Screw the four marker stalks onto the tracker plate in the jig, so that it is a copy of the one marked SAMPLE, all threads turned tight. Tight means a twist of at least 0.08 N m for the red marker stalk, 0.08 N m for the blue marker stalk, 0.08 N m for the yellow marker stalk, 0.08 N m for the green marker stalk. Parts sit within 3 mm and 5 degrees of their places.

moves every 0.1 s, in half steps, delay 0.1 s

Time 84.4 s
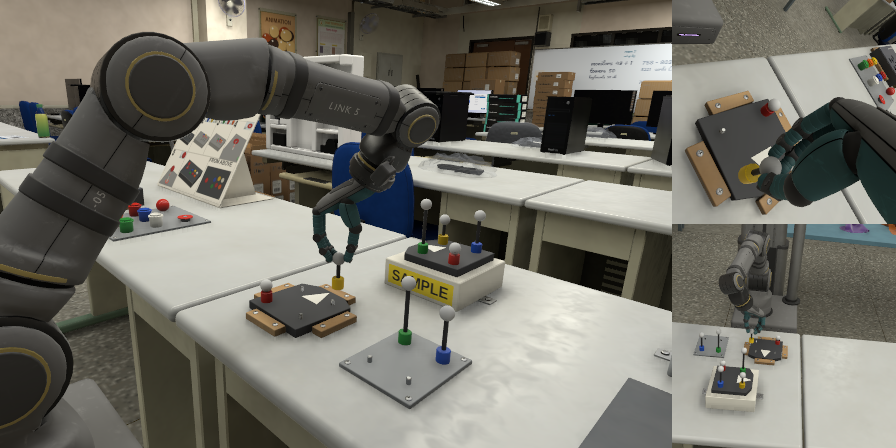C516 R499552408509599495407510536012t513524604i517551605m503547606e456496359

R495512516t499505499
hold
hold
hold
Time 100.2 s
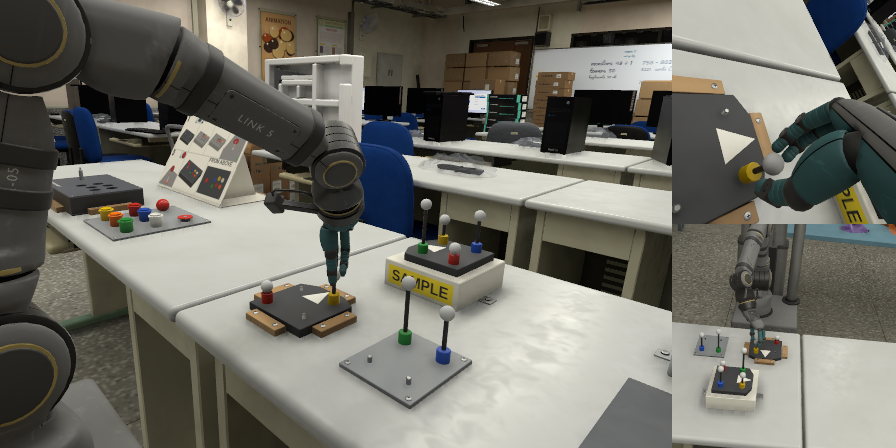C516 R499561412500600498507502600027t512519604i518559605m504559605e440487345

R502500500502354502500
R500502498500352502500
R500502498500354502500
R502500498500372502500
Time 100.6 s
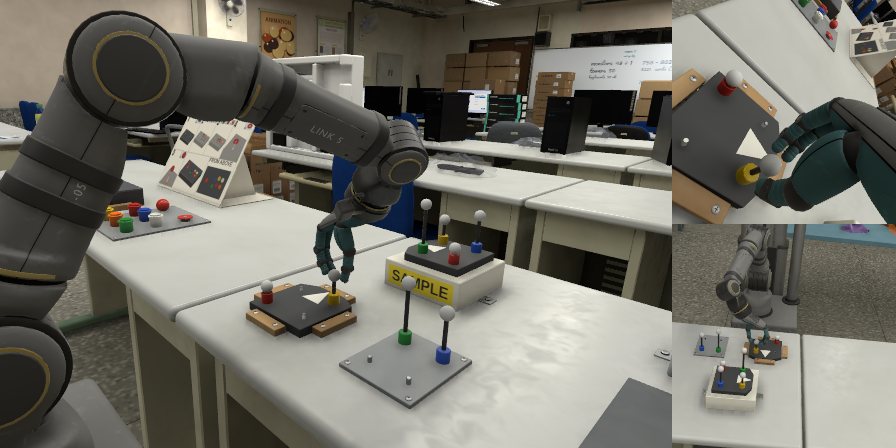C516 R499560412501600500431501572027t512519604i518559605m504559605e454494356

R502500498498414502500
hold
hold
hold
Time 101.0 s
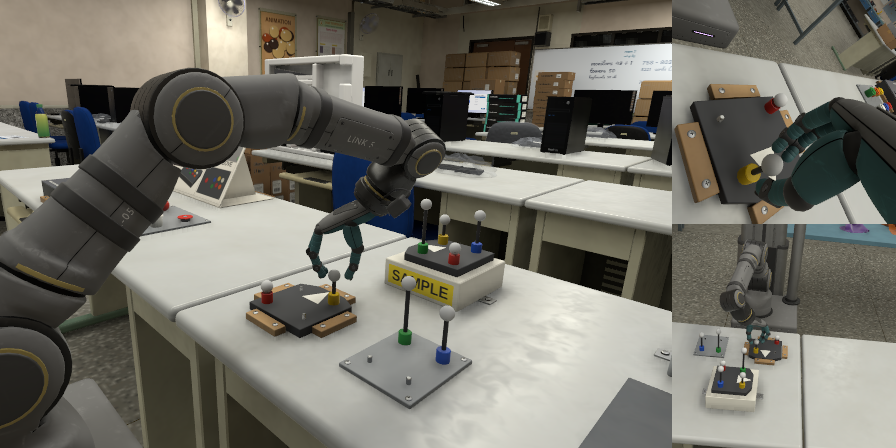C516 R499561412500600500403500523027t512519604i518559605m504559605e463503363

hold
R500500500t501501500m500499500
Rt501502500
Rt501507499i500497499m500498499
R500500500t500504500i500496500m500496500
Rt500503500m500496500
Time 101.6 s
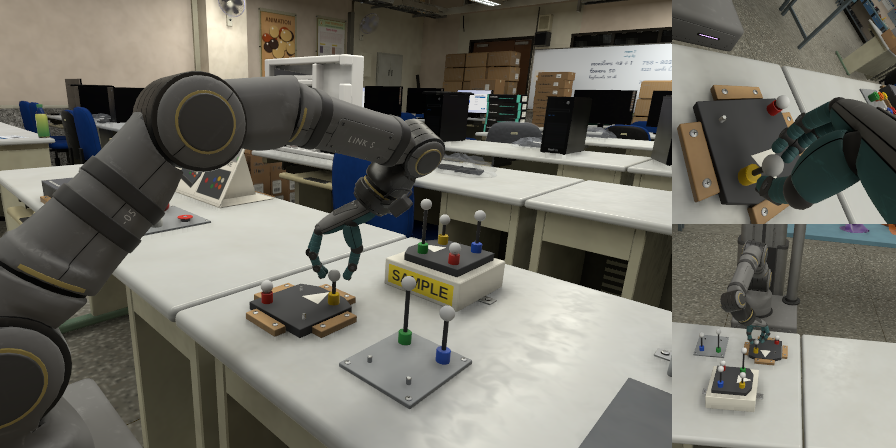C516 R499561412500600500402500521022t513523604i518557605m504558605e463503364

Rt500502501i500498501m500496501
Rt500502500i500497500m500496500
Rt500503500i500496500m500495500
Rt500504500i500495500m500495500
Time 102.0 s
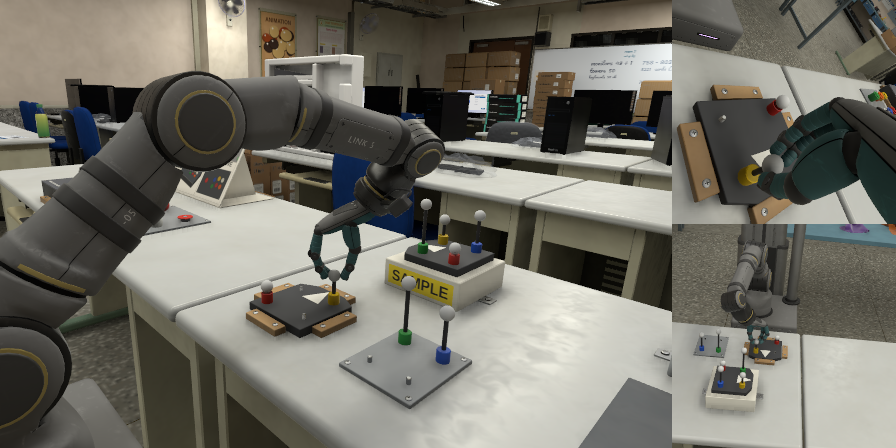C516 R499561412500600500402500521016t513525604i518554605m504553605e463503364

Rt500499500i500501500m500495500
Rt500502499i500498499m500499499
Rt500508497i500495498m500499498
Rt501510497i499493498m500498498
R500498500502506500500
R500498500502542500500
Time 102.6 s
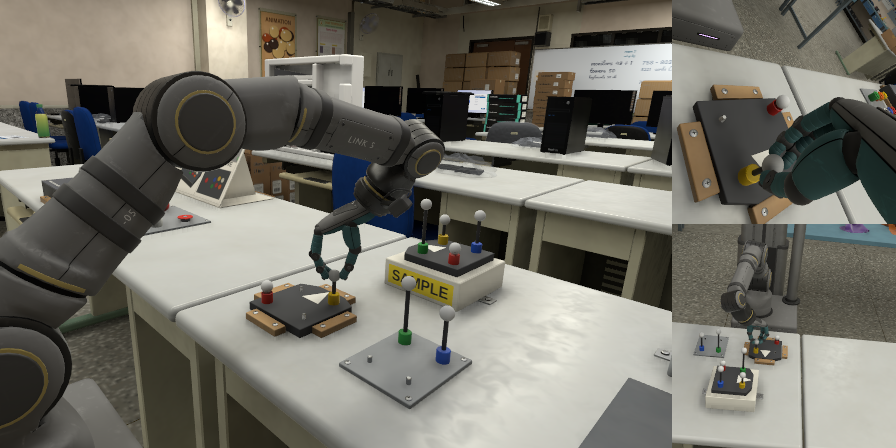C516 R499561412500600500402500522013t513527604i518553605m504551605e463503364

R500498500500582500500
R500498500500614500500
R500498500500628500500t501509498
R500498500502632500500t501510497i500493498m500497499
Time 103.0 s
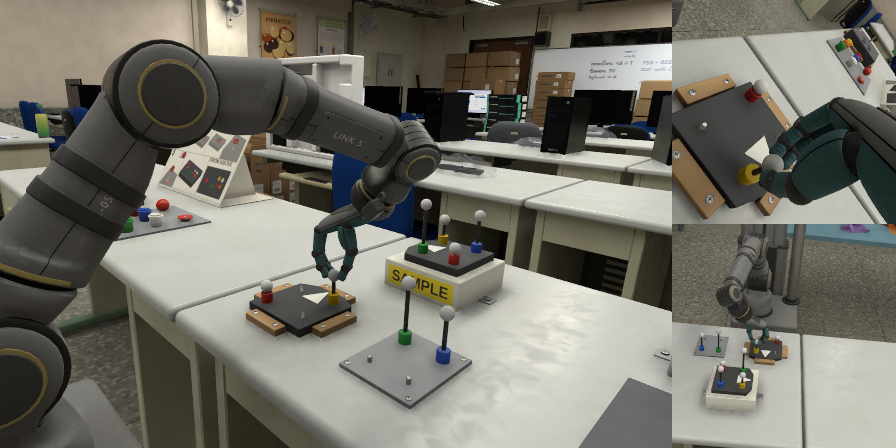C516 R499561412500600499422501563012t513527604i517553605m504551605e458498359

R500498500502632500500t501512497i500492498
R502498500502632500500m500497499
R502500500500630500500t501513496m500497499
R502500500500624500500i499492497
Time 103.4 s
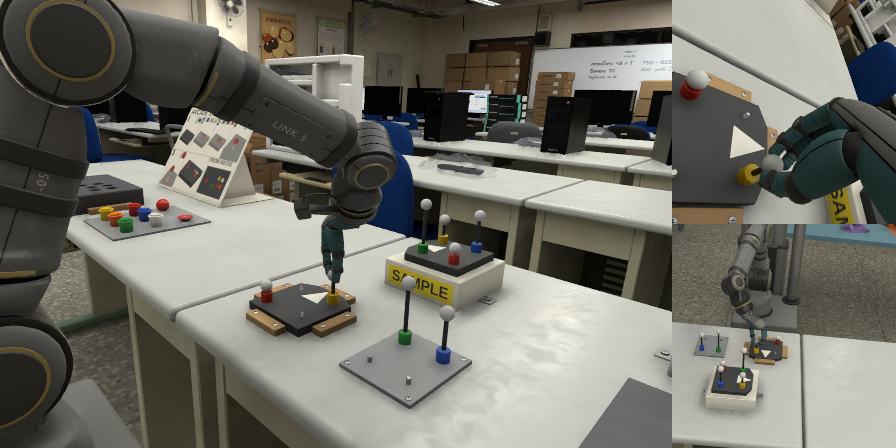C516 R498561412500600499487501599012t513527604i518552605m503550605e445488348

R502500500500616500500
R502500500502606500500
R502498502502596498500
R502498502504590498500
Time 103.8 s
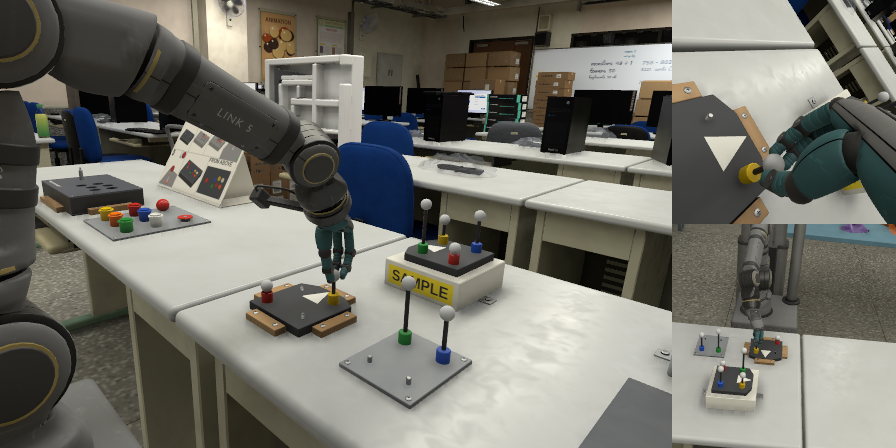C516 R498561412499600498550502586011t512528604i518553605m503550605e435485340

R500498504502588498500
R502500504502590500500
R504498504502596498500
R506498502500606498500
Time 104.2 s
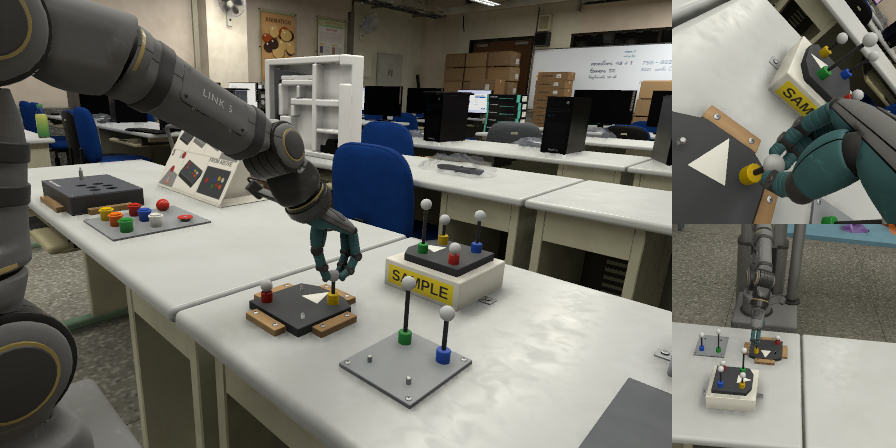C516 R498561412498600499586502551011t511528604i518553605m503550605e432485339

R506498500500618496500
R506498500500628498500
R506498500500634498500t504512497
R504500500498636498500
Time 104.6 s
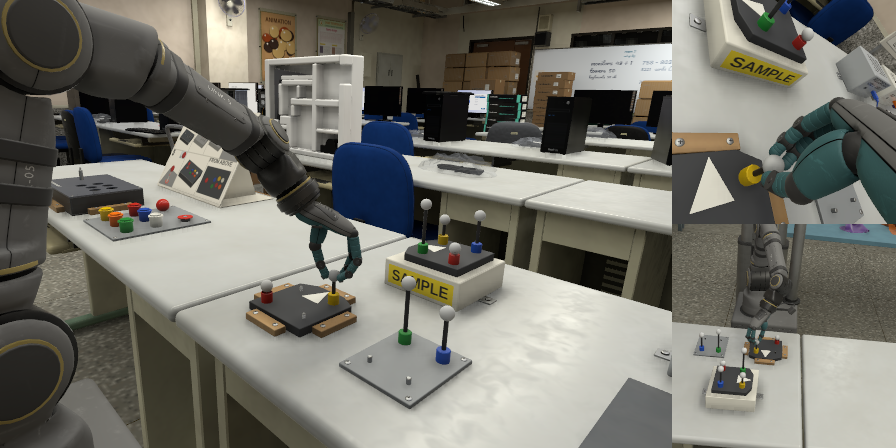C516 R498561412499600501599501487012t511527604i518552605m503550605e435486347

R502500500498634498500
R502502498498634500500
R502502498498632500500t503512496i500493498
R502502498498604502500t502505498i500497499m500499499
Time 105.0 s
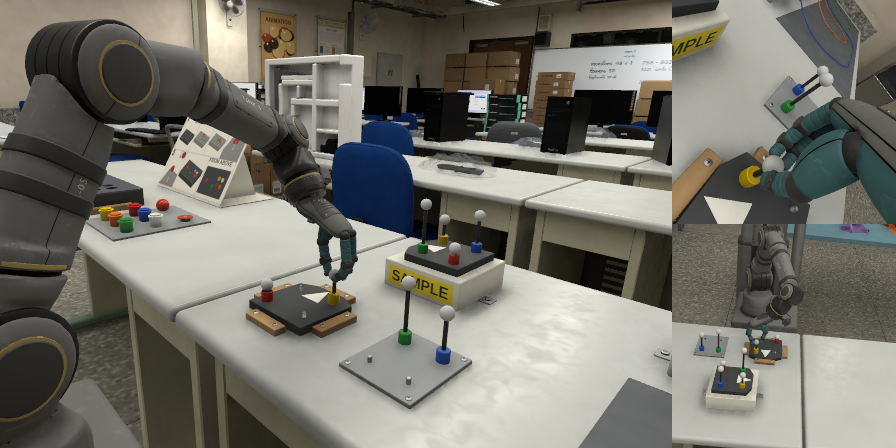C516 R499561412500600501562501422012t512527604i517552605m503550605e443493362

R500500500496562502500t500499500i500501500m500501500
R500500498m500501500
Rt500498500i500502500m500502500
Rt501498500i500502500m500502500
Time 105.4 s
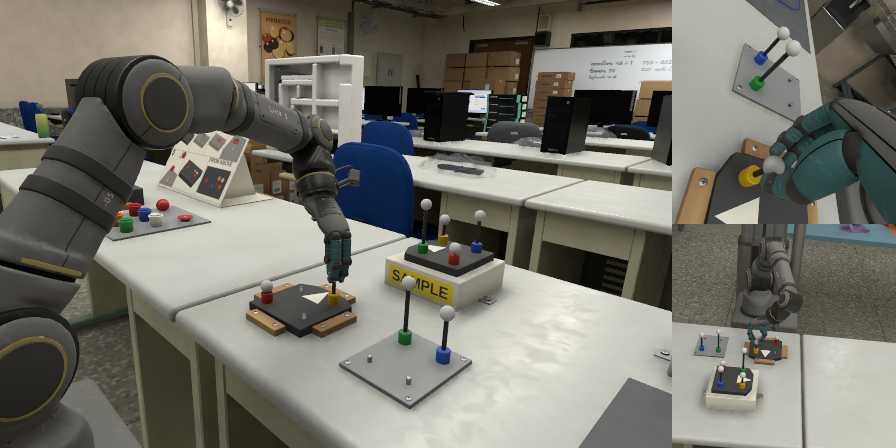C516 R499561412501600500531500405015t511525604i518554605m503552605e448499371

Rt501496500i500504500m500504500
Rt501495500i500505500m500507500
Rt501496500i500503500
Ri500502500
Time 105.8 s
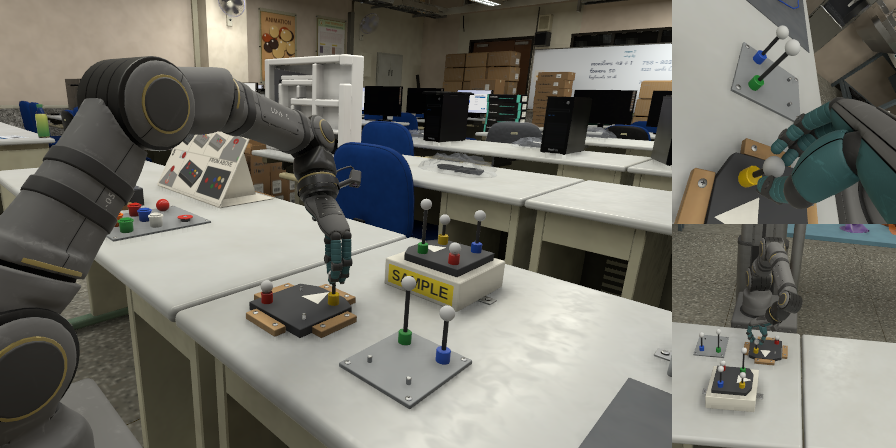C516 R499561412500600500530500405024t512521604i518558605m503557605e448500371

hold
R502500500502468500500
R502500500502422500500
R500498500502382500500
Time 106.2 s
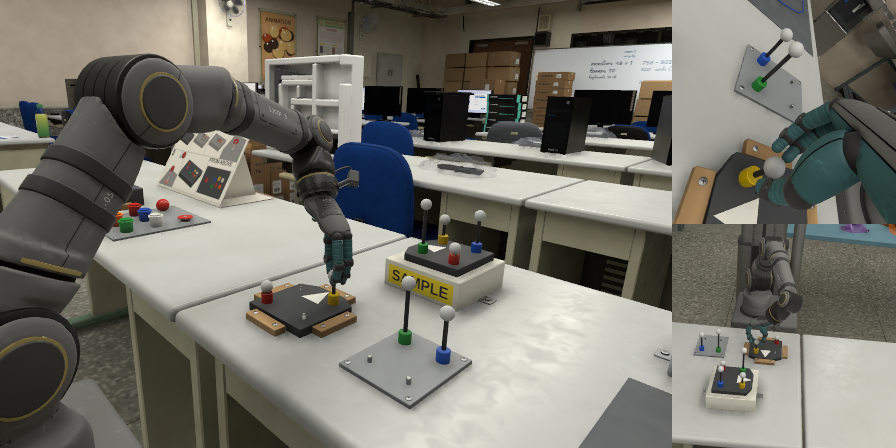C516 R499561412500600500539500408027t512520604i518559605m503559605e448499370

R500498500500362500500
R500498500500356500500
R500498498500356498500
R498498498500356498500
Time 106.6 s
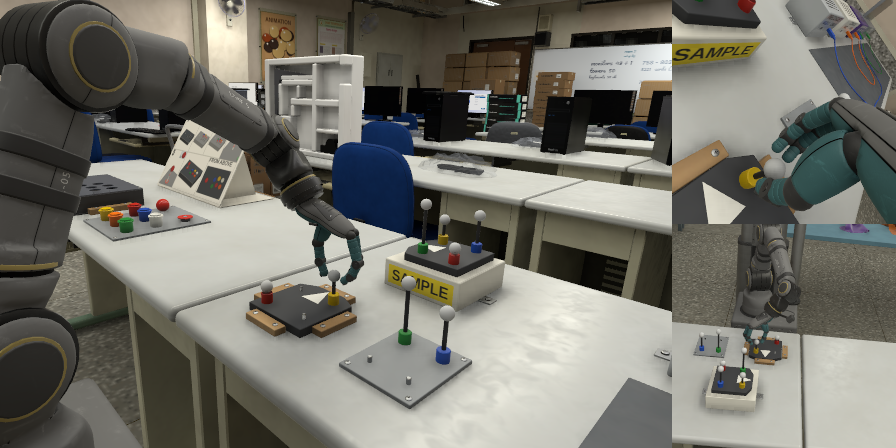C516 R499561413499600500592501461027t512520604i518559605m503559605e440490357

R498500498500358500500
R498500498500370500500
R502498498502390500500
R504496500504404498500
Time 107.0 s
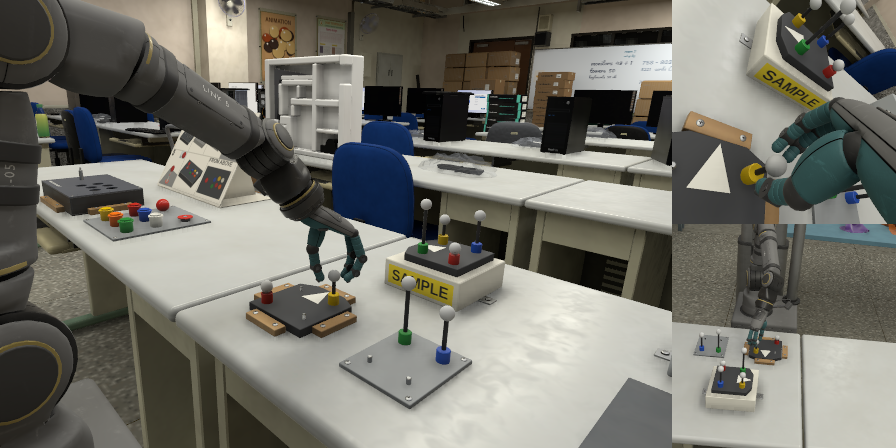C516 R498561412499600498592502538027t512520604i518559605m503559605e433485342

R506496500504412500500
R506496500502416500500
R506496500502416500500
R504496500502414500500
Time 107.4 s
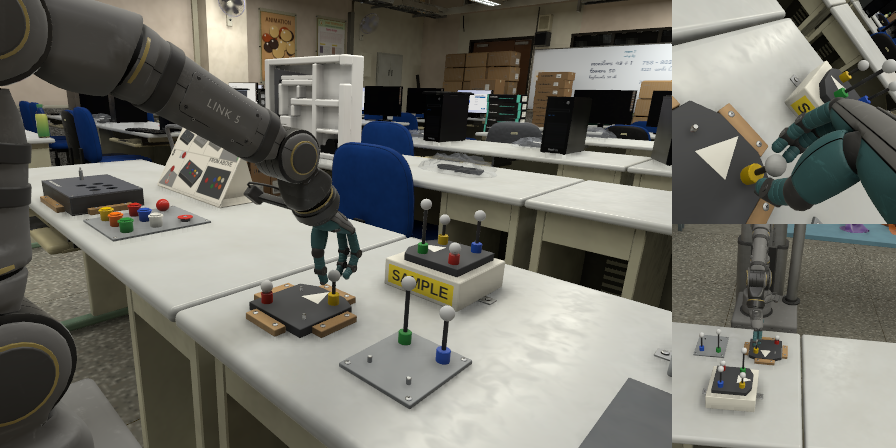C516 R498561412499600498562502578027t512520604i518559605m503559605e433485339

R504498500504398500500
R502496502504378500500
R504498504504362500500
R502498504504356500500
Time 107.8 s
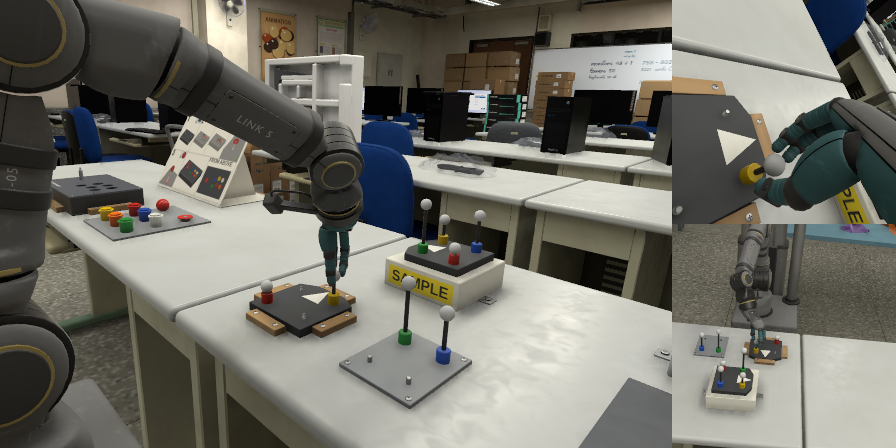C516 R498561412500600498507502600027t512520604i518559605m503559605e438486343

R502500502502354502500
R502500498502354502500e589560574
R502500498500354502500
R502502496500356502500
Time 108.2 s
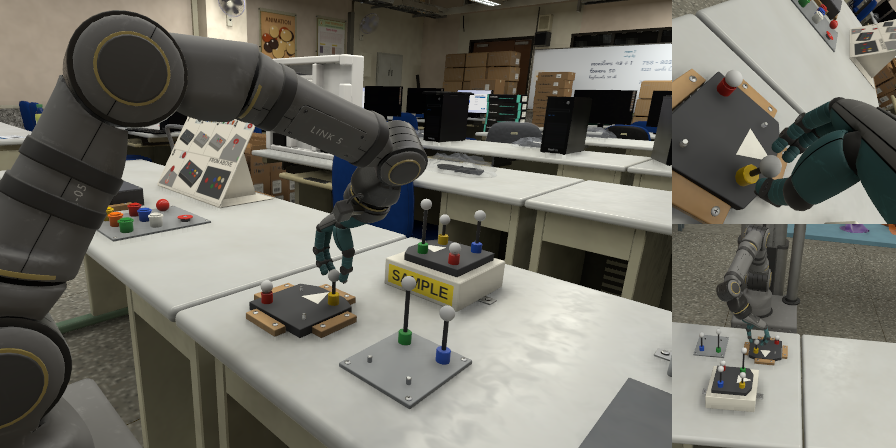C516 R499561412501600500431500572027t512520604i518559605m503559605e453493354

R500502498498392502500
R502502498498438502500
R500500498
R500500498500492500500
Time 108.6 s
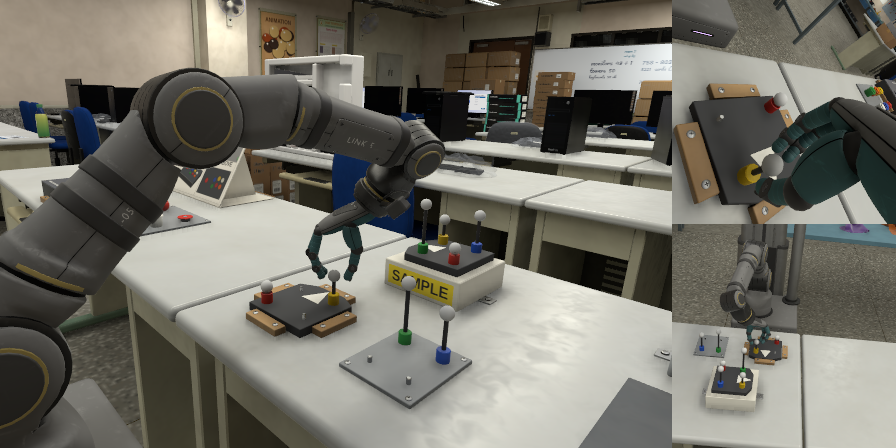C516 R499561412500600500403500523027t512520604i518559605m503559605e462503363

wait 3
R502498500t500501500
Rt501505500i500498500m500499500
Rt500502500i500499500m500498500
R500498500t500505500i500496500m500495500
Rt500504500i500496500
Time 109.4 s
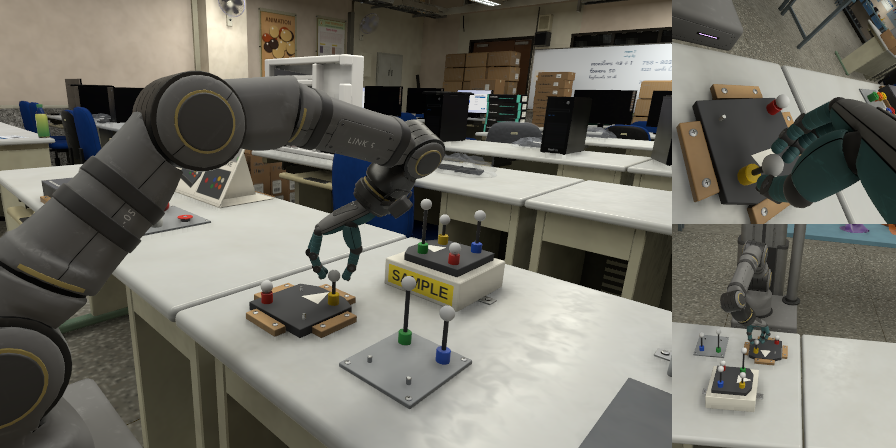C516 R499561412500600500402500522023t513522604i518558605m503558605e463503364

Rm500495500
Rt500503500i500496500m500495500
Rt500499500i500496500m500495500
Ri500501500m500495500
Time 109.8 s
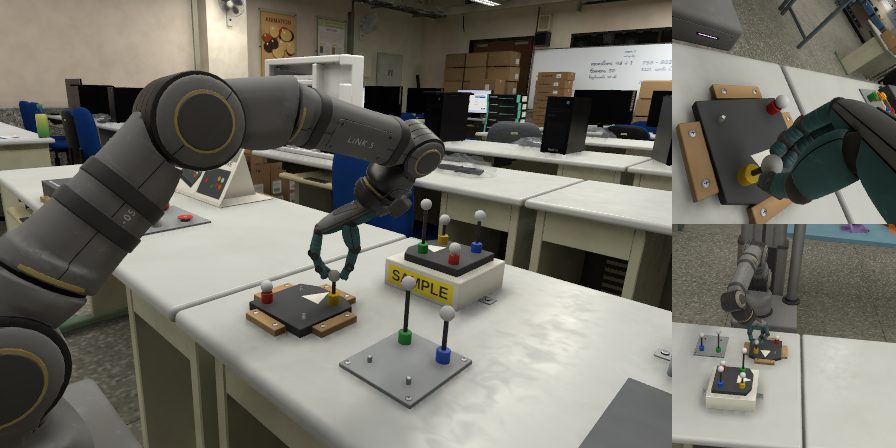C516 R499561412500600500402500522015t513525604i518554605m503552605e463503364

Ri500501500m500495500
Rm500497500
Rt500505499i500495499m501499499
Rt501508498i500493498m501499498
R502500500500506500500t500506499i500495499
R502500500500542500500t500506499i499495499m500498499
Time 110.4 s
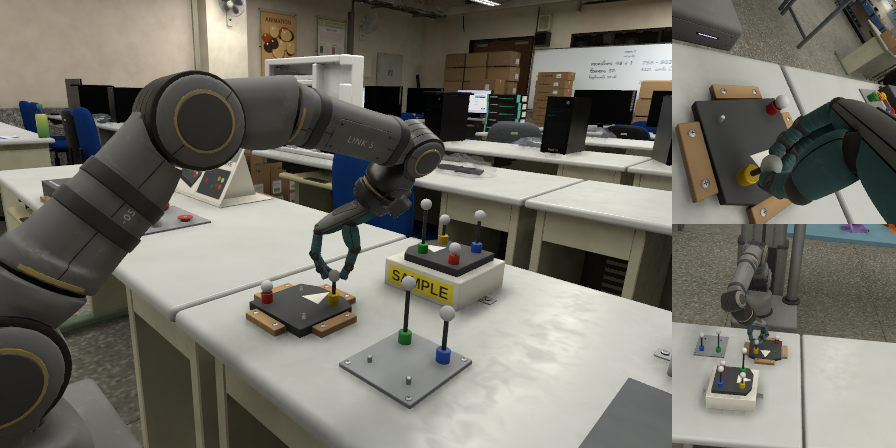C516 R499561412500600500402500522013t513526604i518553605m504550605e463503364

R500500500500582500500t501508498m500497499
R500498498500614500500i499494498
R500498500500628500500t501509498i500493498
R500500500500632500500t501510497m500497499
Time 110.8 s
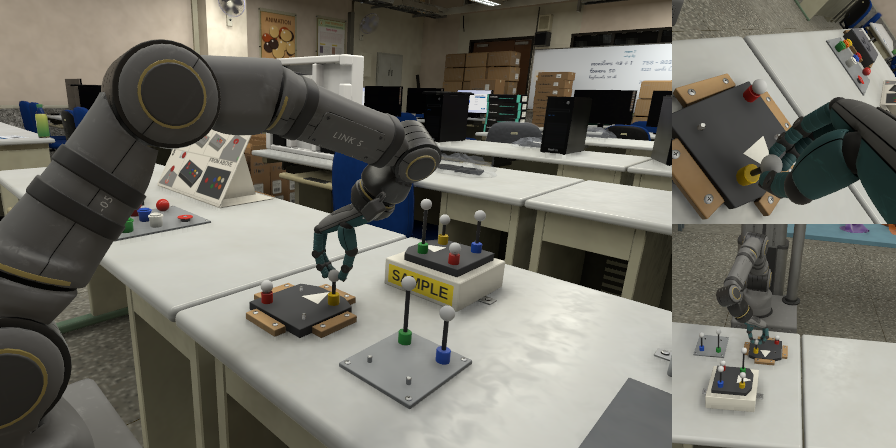C516 R499561412500600500422501563012t512526604i518552605m504549605e458498359

R500500500502632500500t502511497i500492498
R500500500502632500500t502513496m500496499
R502500498502630500500t503513496
R502500498500622500500i499492497
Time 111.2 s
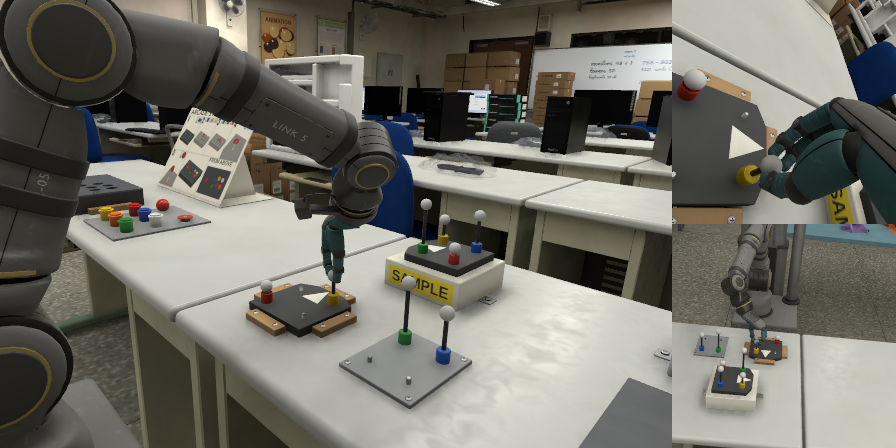C516 R499561412500600499487501599011t512526604i518552605m503549605e445488348

R500500500500614500500
R500500500500606500500i499491497
R500500502502596498500
R500500504502588498500
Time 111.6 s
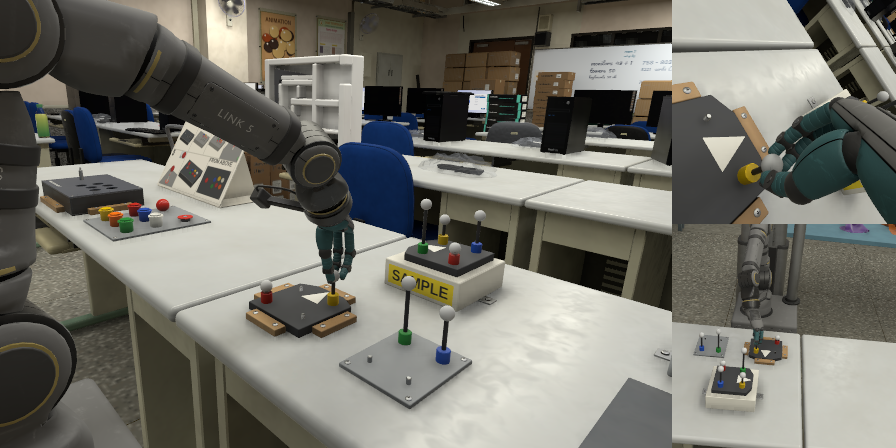C516 R498561412499600499551502586011t512527604i518552605m503549605e435485340

R500500504502586498500
R502500504500590498500
R504498504500596496500
R504498504498606496500
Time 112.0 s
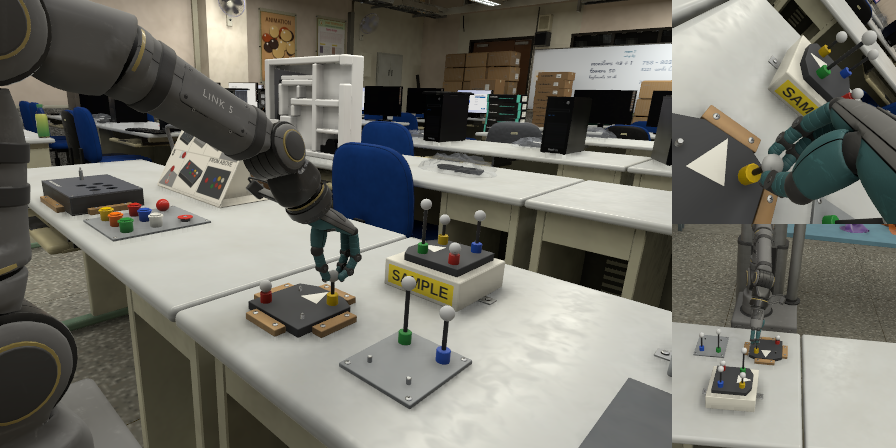C516 R498561412498600500586502550011t512527604i518552605m503549605e432485339

R506498504498618496500
R506498504498626496500
R506500504498630496500
R504500502498632496500t505513496
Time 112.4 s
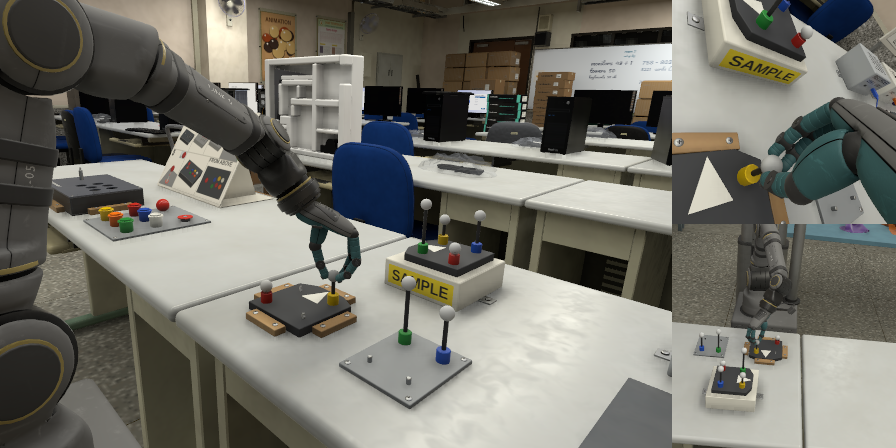C516 R498561412498600501599502486011t512526604i518552605m503549605e436486347

R504500502498634498500
R504500500498634498500e540556602
R502502502496632500500t504512497i499493498m500498499
R502502502496602500500t502506499i500497499m500499500
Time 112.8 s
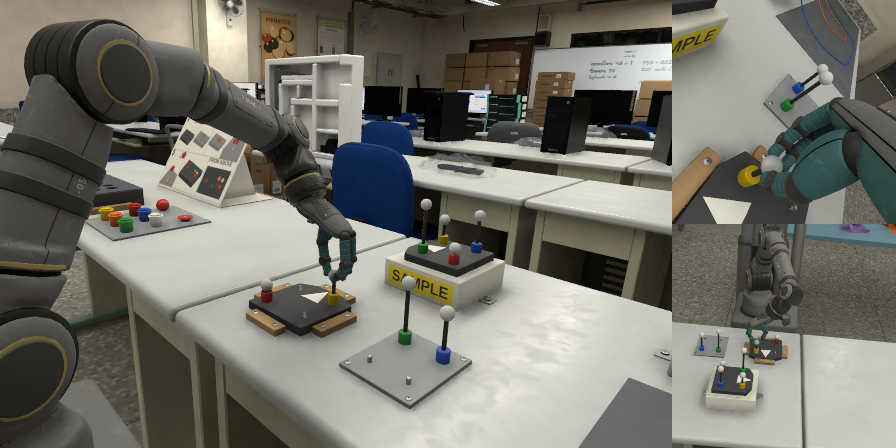C516 R499561412500600501562501421011t512526604i518551605m503548605e442493362

R502502502496560500500t499500500i500500499m500501500
Rt500499500i500501500
R504500500t501498500i500501500m500501500
Rt501497500i500502500m500502500
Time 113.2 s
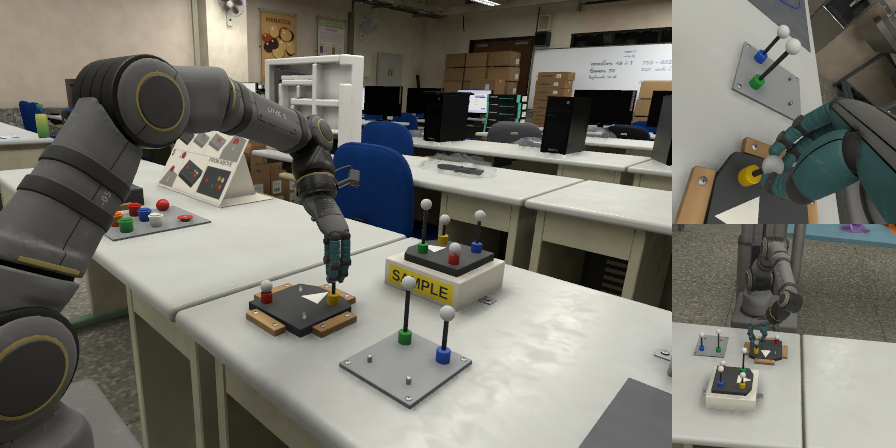C516 R498561412500600500531500405014t511525604i518553605m503550605e447499371

Rt501496500i500504500m500504500
Rt501495500i500505500m500510499
Rt501497500m501510499
Rm501506500
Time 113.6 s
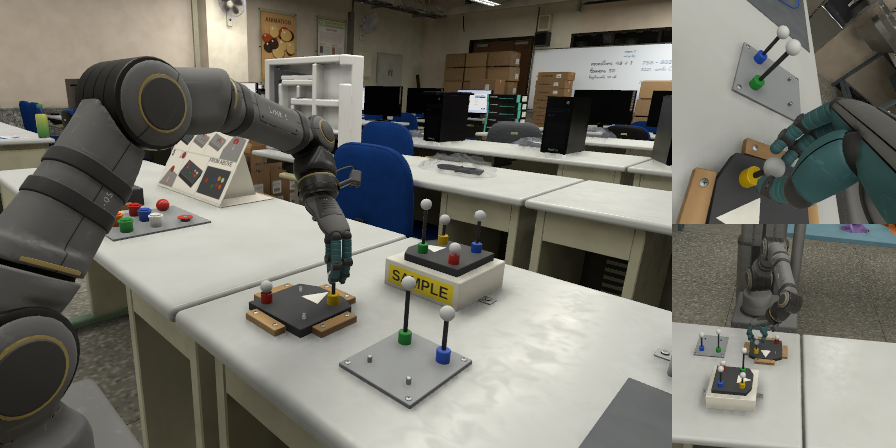C516 R499561412500600500530500405024t512521604i518557605m503557605e447500372

Rm500501500
R500500498500468500500
R500500498500422500500
R500498500502384500500i499500500m500499500
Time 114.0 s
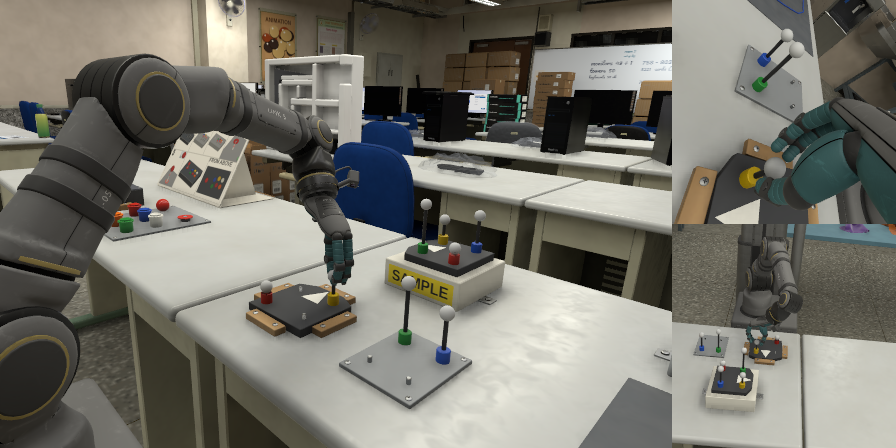C516 R499561412500600500539500408027t513520604i518559605m503560605e447499371

R500498500500364500500
R500498500500358500500
R498498500500356500500
R498498498500356500500
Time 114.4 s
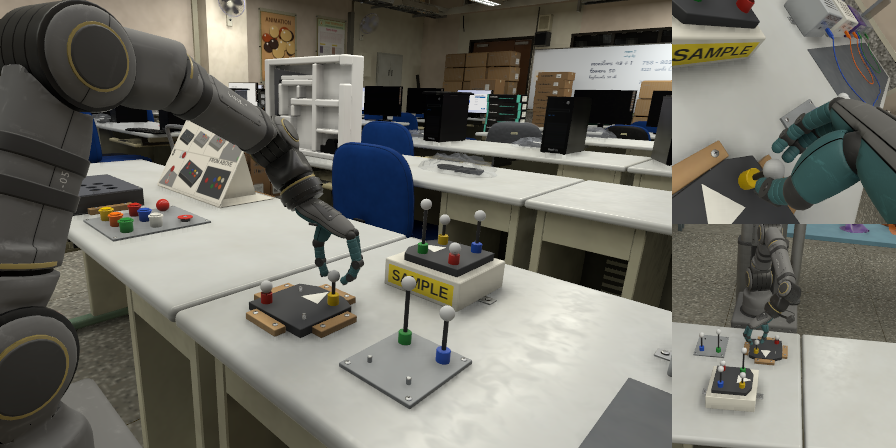C516 R499561413500600500592500460027t513520604i517559605m503559605e439490357

R498500498500358500500
R500500498502370500500
R502498498502390500500
R504496500502406498500
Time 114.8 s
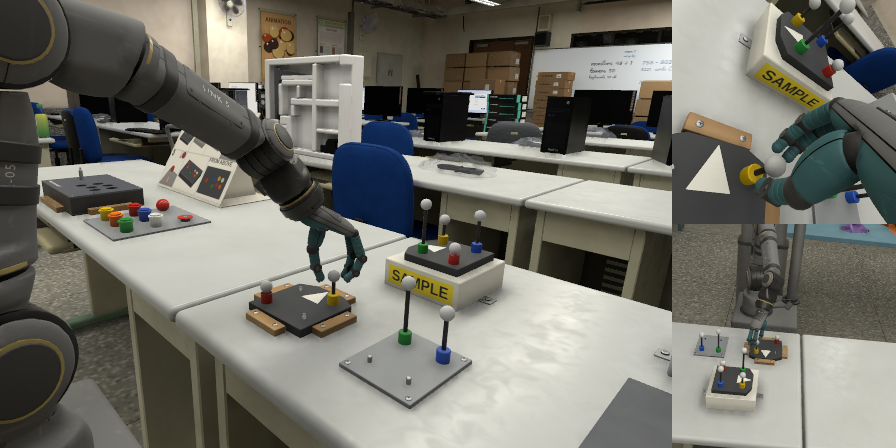C516 R498562412499600499593502538027t513520604i517559605m503559605e433485342

R504496500502414498500
R506498500502416500500
R506496500502416500500
R506496500502412500500
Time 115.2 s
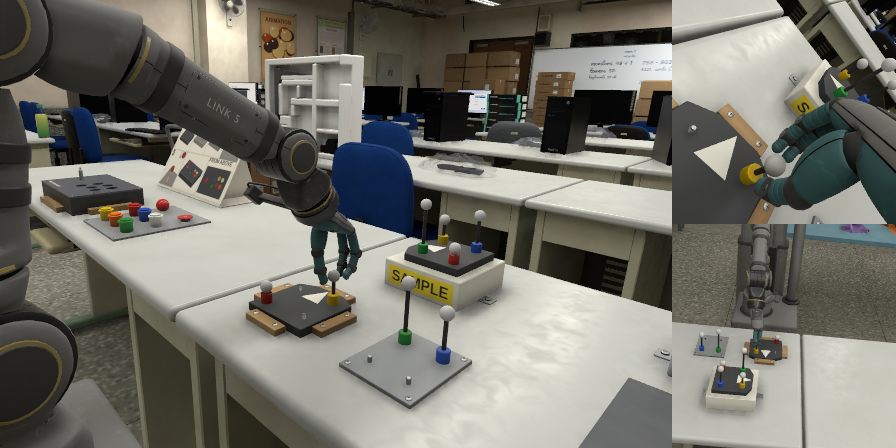C516 R498561412499600498563502578027t513520604i517559605m503559605e433485339

R502498500502398500500
R502496502504378500500
R502496504504364500500
R502498504504356502500
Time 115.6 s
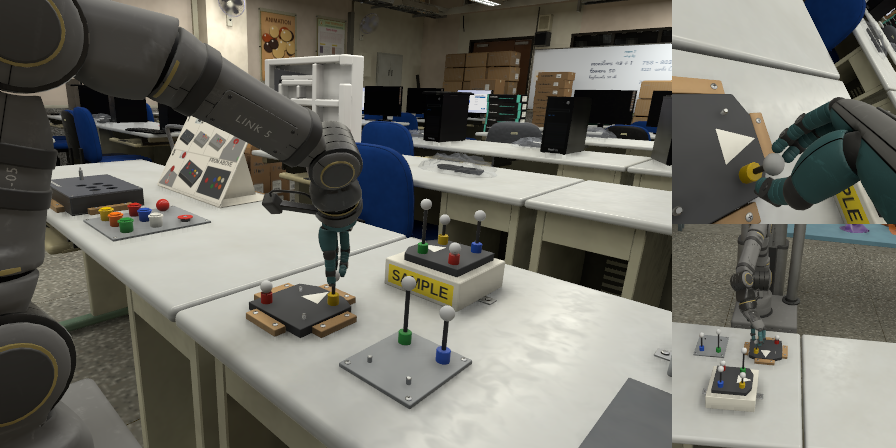C516 R498561412500600498508502600027t513520604i517559605m503559605e438486343

R502500502502354502500
R500500498502360502500
R500500496502396502500
R500500496500442502500
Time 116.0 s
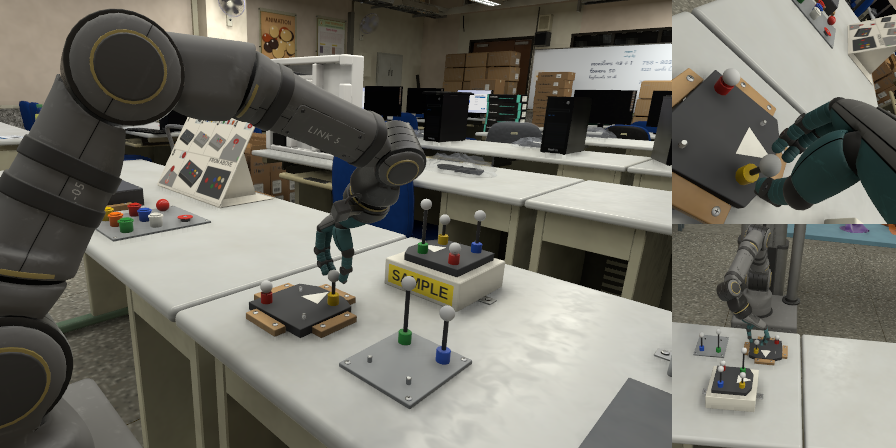C516 R499561413501600500434501575027t513520604i517559605m503559605e452493354

hold
R500500500
hold
hold
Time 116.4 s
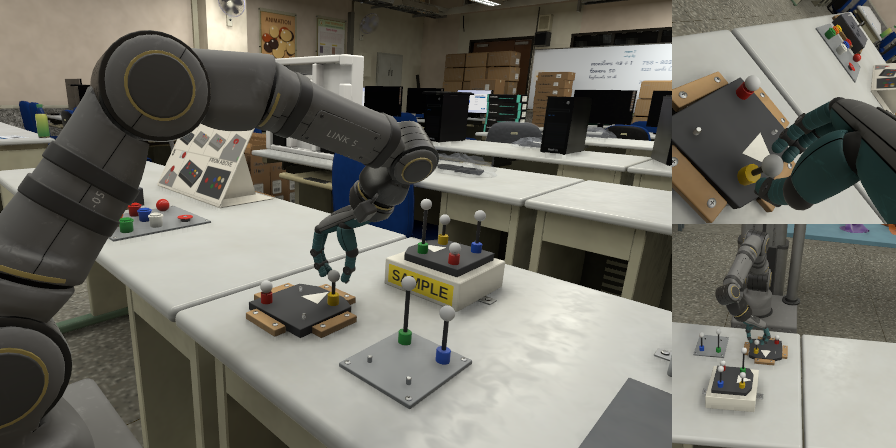C516 R499561412500600500422500563027t513520604i517559605m503559605e457496358

hold
R500500502t500505499i500497499m500499500
Rt500502500i500498500m500498500
Rt500504500i500496500m500496500
Rt500503500m500496500
Rt500503500i500496500m500495500
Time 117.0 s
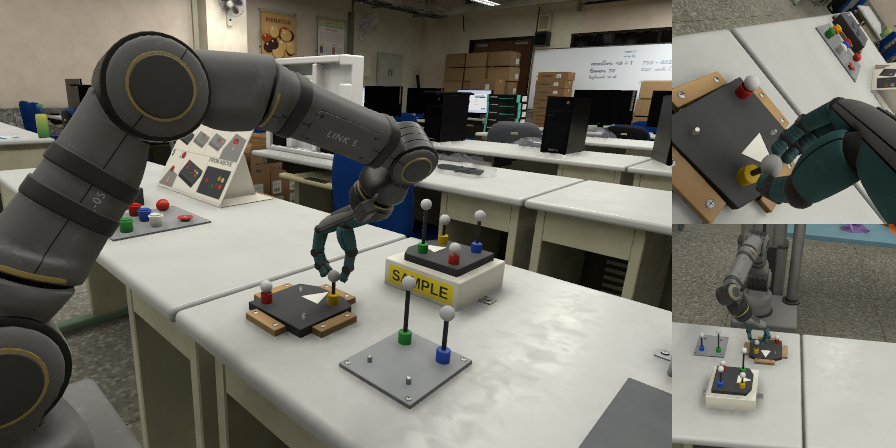C516 R498561413500600500422500563022t513522604i517557605m503557605e457496358

Rt500503500i500496500m500495500
Rt500503500i500496500m500495500
Rt500498500i501500500m500495500
Ri500501500m500495500
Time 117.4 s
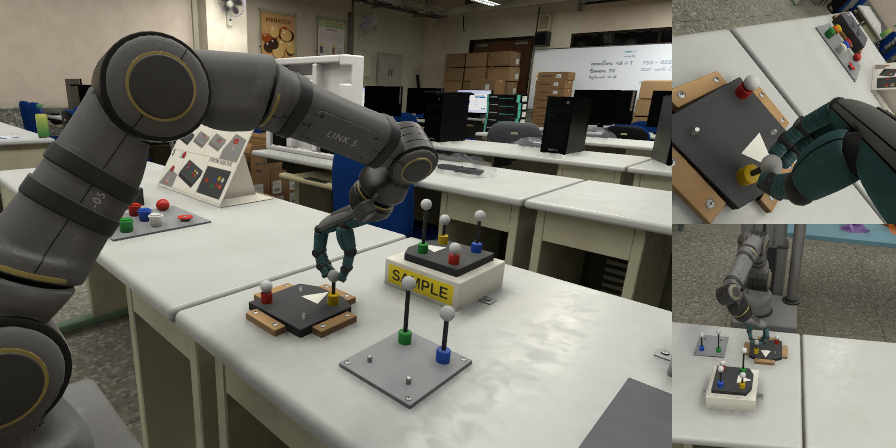C516 R498561413500600500422500563015t513525604i517553606m503552605e457496358

Rm500495500
Rt500502500i500498500m500500499
Rt500507499i500495499m500499499
Rt501509498i500494498m500499499
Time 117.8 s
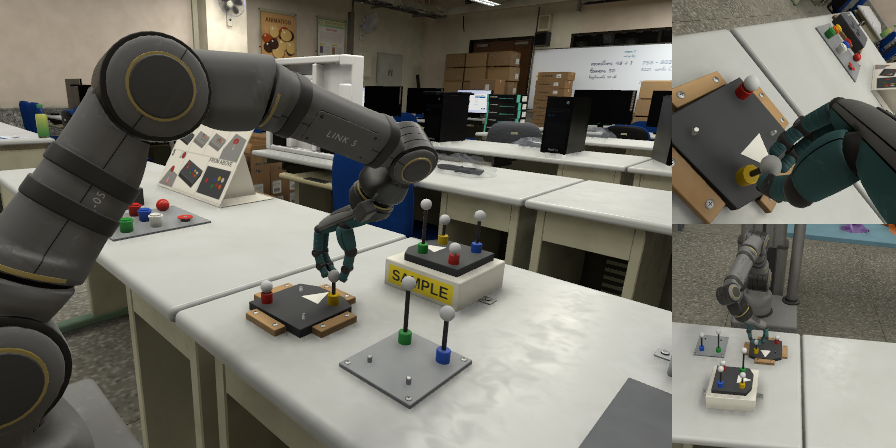C516 R498561413500600500422500563015t513523604i518554606m503548605e457496358

Rt501507498
R500498500500506500500t501507498m500498499
R500498500500540500500t501508498i500494499m500497499
R500498500500580500500
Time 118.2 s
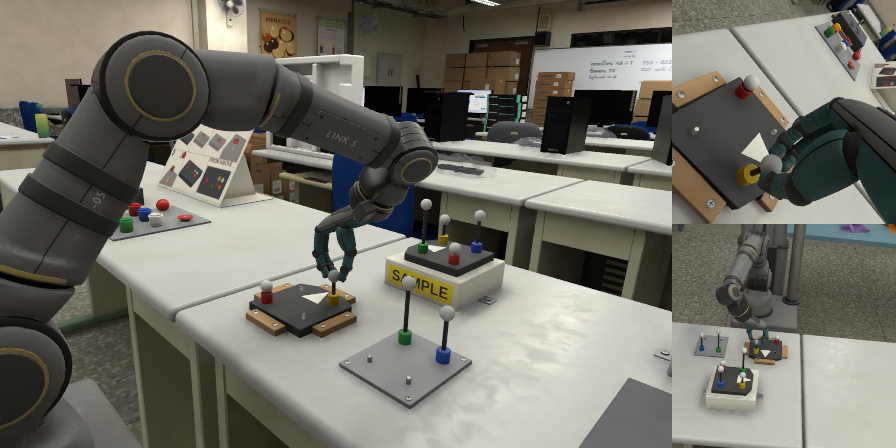C516 R499561413500600500424500565012t513525604i518552605m503548605e457496358

R500498500500612500500t501509498i499493498
R500500500500626500500t501510498m501497499
R500500498502630500500t502512497i499492497
R500500498502628500500t502513496m500497498
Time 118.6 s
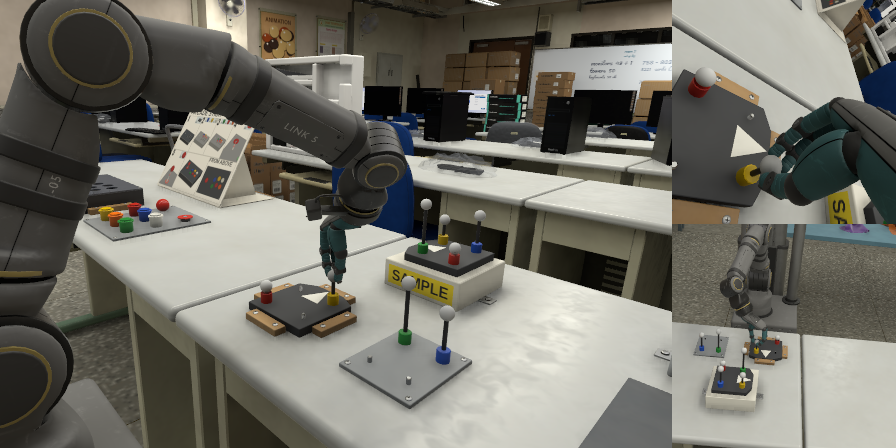C516 R498561413500600499475501597011t512525604i518551605m503547605e447490351

R500500498502618500500t503514496
R500500500500608500500i499492497m500496498
R500498500500598500500
R500498502502592498500
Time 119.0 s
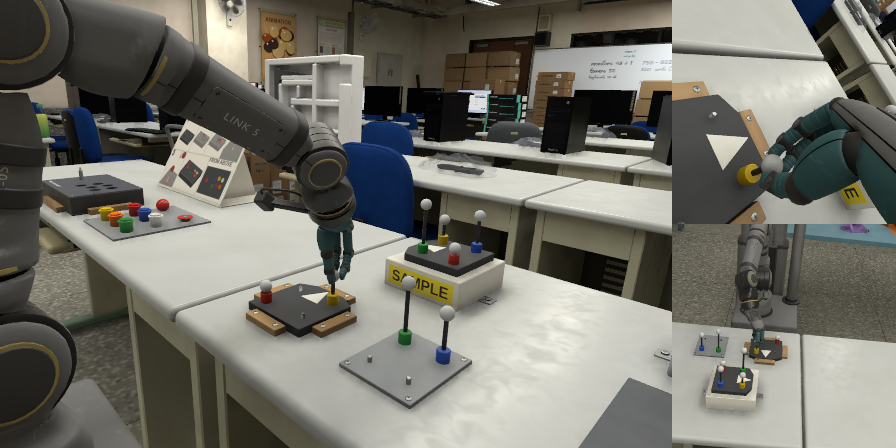C516 R498561412499600499542502591011t512526604i518552605m503547604e436485341

R500498504502586498500
R500498504502586498500
R502500504500594498500
R502498504500600496500t503511497i500492498m500496499
